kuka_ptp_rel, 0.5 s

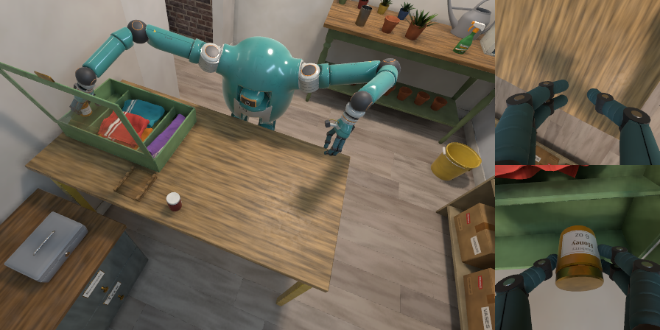R joints 93 111 -94 76 82 -70 1, 362 -780 125, -8 -49 -87, 99 -17 1, 48, tips 0 -32 145, 12 33 146, -12 33 146. L joints 96 118 -62 125 -65 75 -136, 392 363 223, 21 -17 -96, -96 -22 -17, 25, tips 0 22 146, 12 -20 147, -12 -21 146. Torso joints 418. Base. Camera 1131 89 1021, -58 -4 -81, -20 98 9

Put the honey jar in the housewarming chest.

R: PTP_REL {A1 -3.84, A2 -2.30, A3 -2.34, A4 -0.57, A5 0.91, A6 5.61, A7 2.66}
R: GRIP(33.3)
L: GRIP(25.7)
